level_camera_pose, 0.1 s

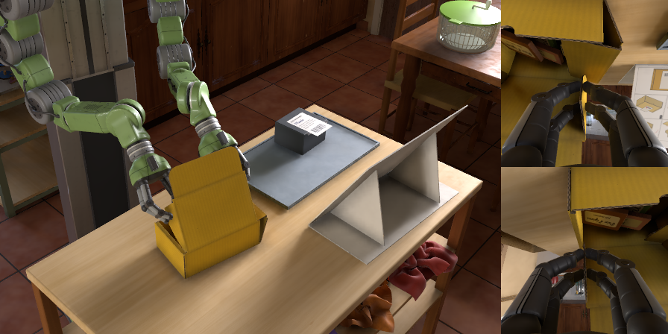R -162 936 1100, 44 64 -63, 83 -3 55, 0, tips 17 -6 146, 18 7 145, -18 8 147, -18 -6 145. L -9 936 1209, 45 63 -63, 79 4 61, 0, tips 18 3 145, 18 -11 146, -18 -7 146, -18 7 146. Base. Camera 1068, 1 59 81, 100 -3 0
R459734525544564437583497555000t500500500i500500500m500500500r500500500 L498734552545563437579504561000t500500500i500500500m500500500r500500500 B500500500

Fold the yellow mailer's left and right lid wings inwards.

R461733524538575446584496553000t501511495i500486493m500485493r500512494 L499733551540575447578504563000t500492496i500515493m500515493r500486493
